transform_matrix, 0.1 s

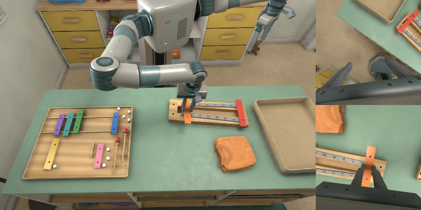R 535 -175 887, -1 -1 -100, -52 -85 1, 29. L 431 333 1026, 1 0 -100, 24 -97 0, 128. Base. Camera 911 -546 1658, -50 27 -82, 49 87 -1
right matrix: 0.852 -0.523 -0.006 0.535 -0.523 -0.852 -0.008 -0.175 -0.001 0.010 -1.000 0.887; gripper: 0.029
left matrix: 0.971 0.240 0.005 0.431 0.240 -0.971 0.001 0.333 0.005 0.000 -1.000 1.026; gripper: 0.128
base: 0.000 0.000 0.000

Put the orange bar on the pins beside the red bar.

right matrix: 0.843 -0.538 -0.004 0.565 -0.538 -0.843 0.000 -0.110 -0.004 0.003 -1.000 0.888; gripper: 0.021
left matrix: 0.971 0.240 0.005 0.431 0.240 -0.971 0.001 0.333 0.005 0.001 -1.000 1.026
